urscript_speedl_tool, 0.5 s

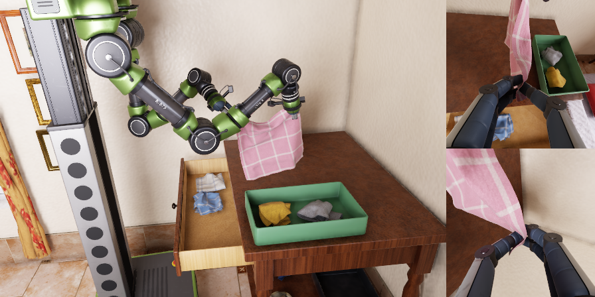R 250 443 1230, 24 55 80, -6 -81 58, 0, tips 0 -4 145, 12 2 147, -12 3 147. L 34 485 1237, 68 73 -9, -8 -5 -100, 0, tips 0 3 145, 12 -3 148, -12 -1 146. Base. Camera 1542, -2 43 90, 100 5 0

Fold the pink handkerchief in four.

speedl(in_tool([0.034, -0.032, 0.025, 0.25, 0.08, -0.27]), a=5) # right
rq_move(255) # right
set_thumb([0.000, 0.000, 0.000]) # right
set_index([0.000, 0.000, 0.000]) # right
set_middle([0.000, 0.000, 0.000]) # right
speedl(in_tool([-0.027, 0.025, -0.027, 0.15, -0.23, -0.07]), a=5) # left
rq_move(255) # left
set_thumb([0.000, 0.000, 0.000]) # left
set_index([0.000, 0.000, 0.000]) # left
set_middle([0.000, -0.001, 0.002]) # left
set_base([0.000, 0.000, 0.000])
